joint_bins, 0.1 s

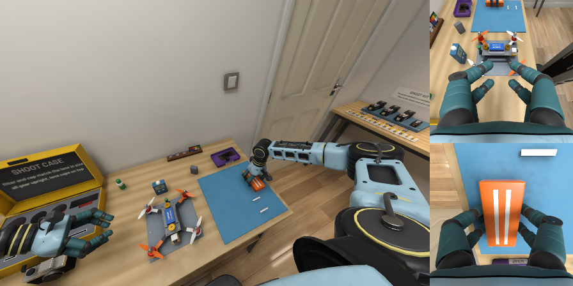R joints 62 72 -90 94 78 -64 -64, 430 -397 825, 0 0 -100, 0 100 0, 49, tips 19 -32 130, 19 33 131, -19 33 131, -19 -32 131. L joints 56 81 -73 113 131 -57 9, 394 192 989, -2 -78 -62, -100 2 0, 26, tips 19 21 131, 19 -21 131, -19 -21 131, -19 21 131. Torso joints 748. Base. Camera 129 -36 1456, 67 -32 -67, -42 -91 0

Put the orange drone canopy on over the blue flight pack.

130 131 130 134 128 123 131 78 128 124 129 128 133 131 128 132 131 128 124 131 128 128 128 128 128 128 128 58 128 128 128 128 128 128 128 128 128 128 128 128 128 128 128 128
